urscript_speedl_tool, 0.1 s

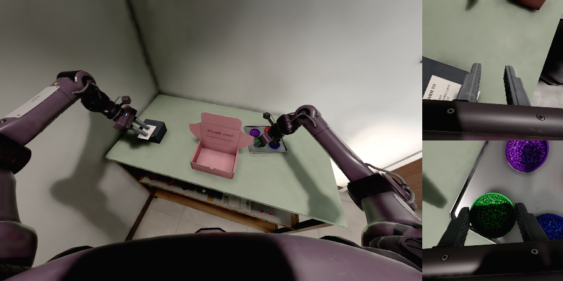R 267 607 457, -19 94 28, 83 0 56, 58. L -305 492 437, 57 82 2, 3 0 -100, 30. Base. Head -2 52. Camera 655, 0 79 61, 100 0 0

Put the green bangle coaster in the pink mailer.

speedl(in_tool([0.006, 0.007, -0.048, 0.00, 0.00, 0.00]), a=5) # right
rq_move(128) # right
speedl(in_tool([0.000, 0.000, 0.000, 0.00, 0.00, 0.00]), a=5) # left
rq_move(186) # left
set_base([0.000, 0.000, 0.00])
set_head([0.00, 0.00])
